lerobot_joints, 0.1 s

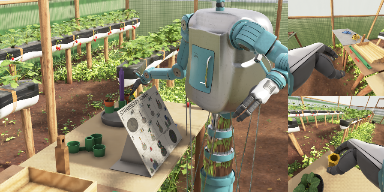R joints -3 22 66 62 4 -32 64, 179 -781 800, 52 -24 -82, -42 -91 0, 54, tips 15 12 125, 21 81 126, 4 82 126. L joints -49 35 74 130 75 -61 48, 280 522 1111, 49 -41 -76, -65 -76 0, 53, tips 15 -13 124, 21 -81 125, 4 -81 125. Torso joints 395. Base. Camera 967 1467 1520, -34 -89 -30, -93 36 0
{"right_j1.pos": -2.9, "right_j2.pos": 22.2, "right_j3.pos": 65.8, "right_j4.pos": 61.9, "right_j5.pos": 3.6, "right_j6.pos": -31.6, "right_j7.pos": 64.5, "right_grip.pos": 56, "right_thumb_x.pos": 15.2, "right_thumb_y.pos": 12.4, "right_thumb_z.pos": 124.7, "right_index_x.pos": 21.2, "right_index_y.pos": 81.2, "right_index_z.pos": 125.5, "right_middle_x.pos": 3.8, "right_middle_y.pos": 81.8, "right_middle_z.pos": 125.5, "left_j1.pos": -49.1, "left_j2.pos": 35.0, "left_j3.pos": 73.5, "left_j4.pos": 129.5, "left_j5.pos": 75.3, "left_j6.pos": -61.1, "left_j7.pos": 48.2, "left_grip.pos": 55, "left_thumb_x.pos": 15.3, "left_thumb_y.pos": -12.8, "left_thumb_z.pos": 124.3, "left_index_x.pos": 20.8, "left_index_y.pos": -80.6, "left_index_z.pos": 125.3, "left_middle_x.pos": 3.9, "left_middle_y.pos": -81.2, "left_middle_z.pos": 125.4, "t1.pos": 395.4, "forward.pos": 0.0, "left.pos": 0.0, "turn_left.pos": 0.0}

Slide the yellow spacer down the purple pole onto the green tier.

{"right_j1.pos": -2.9, "right_j2.pos": 22.2, "right_j3.pos": 65.8, "right_j4.pos": 61.9, "right_j5.pos": 3.6, "right_j6.pos": -31.6, "right_j7.pos": 64.5, "right_grip.pos": 49, "right_thumb_x.pos": 15.2, "right_thumb_y.pos": 17.4, "right_thumb_z.pos": 124.7, "right_index_x.pos": 21.2, "right_index_y.pos": 76.2, "right_index_z.pos": 125.5, "right_middle_x.pos": 3.8, "right_middle_y.pos": 76.8, "right_middle_z.pos": 125.5, "left_j1.pos": -49.1, "left_j2.pos": 35.0, "left_j3.pos": 73.6, "left_j4.pos": 129.5, "left_j5.pos": 75.3, "left_j6.pos": -61.1, "left_j7.pos": 48.2, "left_grip.pos": 56, "left_thumb_x.pos": 15.4, "left_thumb_y.pos": -12.6, "left_thumb_z.pos": 124.3, "left_index_x.pos": 20.8, "left_index_y.pos": -80.9, "left_index_z.pos": 125.3, "left_middle_x.pos": 3.9, "left_middle_y.pos": -81.3, "left_middle_z.pos": 125.4, "t1.pos": 395.4, "forward.pos": 0.0, "left.pos": 0.0, "turn_left.pos": 0.0}
